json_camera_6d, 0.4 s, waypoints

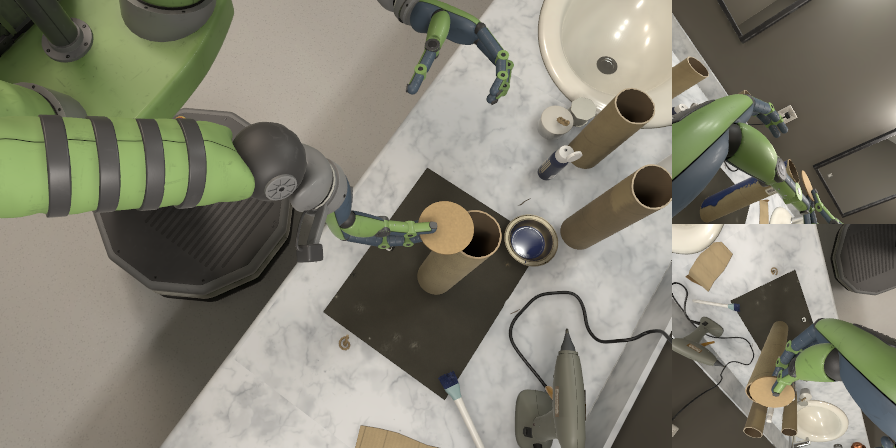R 111 5 686, 95 11 29, -31 25 92, 0, tips 15 34 146, 23 49 144, 6 50 144. L 160 -186 722, -9 93 -37, -100 -9 2, 94, tips 15 14 145, 23 -95 144, 6 -96 144. Camera 994, 0 -28 -96
{"right": {"position": [0.111, 0.005, 0.686], "rotation": [-0.029, 0.961, -0.275, -0.314, 0.253, 0.915], "gripper": 0.000, "thumb": [0.015, 0.034, 0.146], "index": [0.023, 0.049, 0.144], "middle": [0.006, 0.050, 0.144]}, "left": {"position": [0.160, -0.186, 0.722], "rotation": [0.015, -0.366, -0.930, -0.996, -0.089, 0.019], "gripper": 0.094, "thumb": [0.015, 0.014, 0.145], "index": [0.023, -0.095, 0.144], "middle": [0.006, -0.096, 0.144]}}

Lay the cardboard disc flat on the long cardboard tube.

{"right": {"position": [0.135, 0.007, 0.691], "rotation": [0.006, 0.961, -0.275, -0.307, 0.263, 0.914], "gripper": 0.000, "thumb": [0.017, 0.043, 0.145], "index": [0.022, 0.043, 0.141], "middle": [0.006, 0.046, 0.142]}, "left": {"position": [0.159, -0.185, 0.721], "rotation": [0.014, -0.366, -0.931, -0.996, -0.089, 0.020], "gripper": 0.095, "thumb": [0.015, 0.015, 0.145], "index": [0.023, -0.095, 0.144], "middle": [0.006, -0.095, 0.144]}}
